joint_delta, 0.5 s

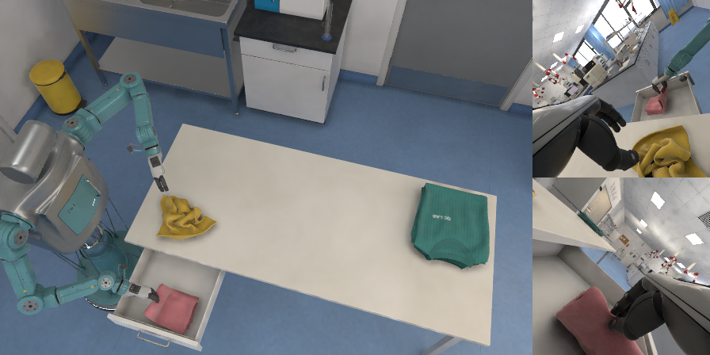R joints 10 33 -37 103 -22 -44 62, 498 -211 808, 41 1 -91, 91 1 41, 3, tips 14 32 124, 21 48 125, 5 51 127. L joints 99 73 -93 132 83 -44 12, 415 186 1082, 11 -13 -99, -64 75 -17, 45, tips 15 -17 124, 21 -77 125, 4 -77 125. Torso joints 349. Base. Camera 1165 -572 2678, -18 49 -85, 95 30 -3

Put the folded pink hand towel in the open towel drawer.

R490507483494532482490497t505537483i497477487m501485491 L500500500500500500500501t500500500i500500500 B500500500
